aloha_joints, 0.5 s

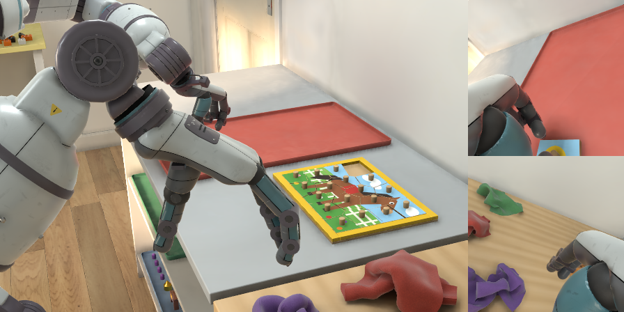R joints 63 54 -7 118 53 -98 27, 682 -397 263, 0 0 -100, 100 0 0, 119, tips 21 -14 152, 30 130 154, 6 130 155. L joints 58 82 -50 132 35 -96 115, 525 472 47, 2 2 -100, -45 -89 -3, 9, tips 24 -37 133, 26 -79 136, 9 -54 92. Torso joints 409. Base. Camera 787 -1025 654, -13 90 -41, 99 12 -4
[1.019, 1.425, -0.881, 2.312, 0.602, -1.668, 2.002, 0.08, 0.024, -0.037, 0.133, 0.026, -0.079, 0.136, 0.009, -0.054, 0.092, 1.098, 0.937, -0.130, 2.068, 0.923, -1.709, 0.475, 1.00, 0.021, -0.014, 0.152, 0.030, 0.130, 0.154, 0.006, 0.130, 0.155, 0.409, 0.000, 0.000, 0.000]

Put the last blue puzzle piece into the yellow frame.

[0.983, 1.401, -0.903, 2.283, 0.553, -1.641, 2.020, 0.08, 0.024, -0.037, 0.133, 0.026, -0.079, 0.135, 0.009, -0.054, 0.092, 1.098, 0.937, -0.130, 2.068, 0.923, -1.708, 0.475, 1.00, 0.021, -0.014, 0.152, 0.030, 0.130, 0.154, 0.006, 0.130, 0.155, 0.409, 0.000, 0.000, 0.000]
